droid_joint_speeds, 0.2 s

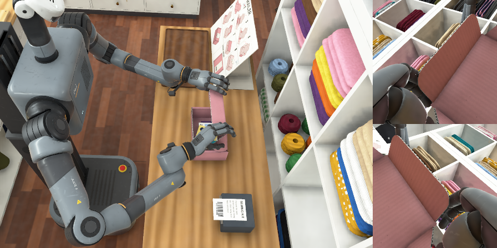R joints 31 64 -56 105 -76 -29 118, 622 -104 1001, 86 18 -47, 33 52 79, 47, tips 16 16 123, 27 80 125, 6 81 125, -15 79 121. L joints 4 31 -23 106 -66 -5 72, 617 110 1004, 88 -13 -46, -34 50 -80, 35, tips 17 -25 123, 26 -75 125, 6 -76 124, -15 -79 121. Torso joints 655. Base. Camera 439 -703 1991, 4 55 -83, 100 1 5

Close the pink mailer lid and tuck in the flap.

[0.00, -0.10, -0.03, 0.03, 0.11, -0.05, -0.21, 0.85, 0.005, 0.047, -0.014, -0.001, -0.025, -0.005, 0.000, -0.014, -0.004, 0.000, 0.000, 0.000, 0.05, -0.02, -0.14, 0.01, 0.00, -0.14, -0.04, 0.46, -0.002, 0.033, 0.002, 0.000, -0.013, -0.001, 0.000, -0.008, 0.000, 0.001, -0.010, 0.000, 0.000, 0.000, 0.000, 0.00]
